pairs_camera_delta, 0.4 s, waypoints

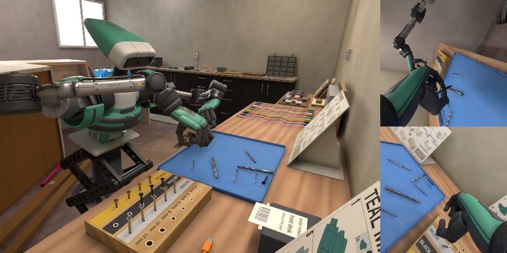R 14 65 693, 2 95 32, 99 3 -16, 12, tips 17 28 106, 17 66 108, 6 44 74, -10 40 66, -21 39 59. L 77 19 941, 19 97 -17, 71 -2 70, 0, tips 18 -38 106, 20 -54 107, 7 -45 64, -10 -41 58, -22 -42 52. Base. Camera 426, 4 -95 -32

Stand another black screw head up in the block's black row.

R: position x=+75 y=-65 z=+105 rotation rx=+4.6 ry=-19.5 rz=-8.0 grip=+1 thumb thumb_x=+0 thumb_y=+0 thumb_z=+0 index index_x=+0 index_y=-1 index_z=+0 middle middle_x=+0 middle_y=+0 middle_z=+0 ring ring_x=+0 ring_y=+0 ring_z=+0 little little_x=+0 little_y=+0 little_z=-1 | L: position x=+36 y=-28 z=-4 rotation rx=-15.9 ry=+12.9 rz=-11.6 thumb thumb_x=+0 thumb_y=-2 thumb_z=-2 index index_x=+0 index_y=+3 index_z=-1 middle middle_x=+0 middle_y=+0 middle_z=+1 ring ring_x=+0 ring_y=+0 ring_z=+0 little little_x=+1 little_y=+1 little_z=+1 | base forward=+0 left=+0 turn_left=+0.0
